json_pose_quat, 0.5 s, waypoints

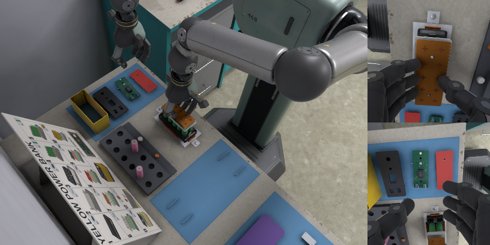R 438 -261 157, 0 1 -100, -100 0 0, 39, tips 0 -29 144, 23 27 146, 0 27 147, -23 27 147. L 428 -50 97, -1 0 -100, 100 0 -1, 25, tips 0 22 144, 23 -20 146, 0 -20 146, -23 -21 146. Base. Camera 853 336 968, -40 -34 -85, -72 69 6
{"right": {"position": [0.438, -0.261, 0.157], "rotation": [0.001, -0.707, 0.708, 0.003], "gripper": 0.039, "thumb": [0.000, -0.029, 0.144], "index": [0.023, 0.027, 0.146], "middle": [0.000, 0.027, 0.147], "ring": [-0.023, 0.027, 0.147]}, "left": {"position": [0.428, -0.050, 0.097], "rotation": [0.004, -0.707, -0.708, 0.002], "gripper": 0.025, "thumb": [0.000, 0.022, 0.144], "index": [0.023, -0.020, 0.146], "middle": [0.000, -0.020, 0.146], "ring": [-0.023, -0.021, 0.146]}, "base": [0.000, 0.000, 0.000]}

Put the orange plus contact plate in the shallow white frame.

{"right": {"index": [0.023, 0.028, 0.146], "ring": [-0.023, 0.028, 0.147]}, "left": {"position": [0.428, -0.051, 0.092], "gripper": 0.028, "thumb": [0.000, 0.024, 0.144], "index": [0.023, -0.023, 0.146], "middle": [0.000, -0.023, 0.146], "ring": [-0.023, -0.023, 0.146]}}
